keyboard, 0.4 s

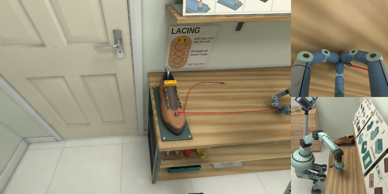R 620 469 369, -13 99 -1, -99 -13 -7, 4, tips 0 -9 132, 9 5 132, -9 5 132. Base. Head -5 46. Camera 1305, 0 72 70, 100 0 0

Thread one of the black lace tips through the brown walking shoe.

> a15 f11 s1 x4
